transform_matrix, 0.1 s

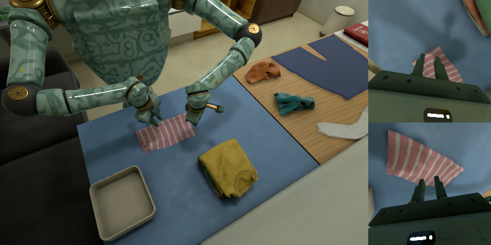R 344 33 98, 5 29 -96, -70 69 17, 24. L 399 193 97, -12 11 -99, 65 -74 -16, 25. Base. Camera 795 -32 746, -52 22 -83, 36 93 2
right matrix: -0.710 -0.703 0.049 0.344 -0.663 0.689 0.292 0.033 -0.239 0.175 -0.955 0.098; gripper: 0.024
left matrix: 0.749 0.651 -0.120 0.399 0.662 -0.741 0.114 0.193 -0.014 -0.165 -0.986 0.097; gripper: 0.025
base: 0.000 0.000 0.000

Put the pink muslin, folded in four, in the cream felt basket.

right matrix: -0.781 -0.612 0.122 0.333 -0.572 0.780 0.252 0.053 -0.249 0.127 -0.960 0.098; gripper: 0.027
left matrix: 0.815 0.574 -0.079 0.397 0.580 -0.809 0.094 0.194 -0.010 -0.122 -0.992 0.098; gripper: 0.031
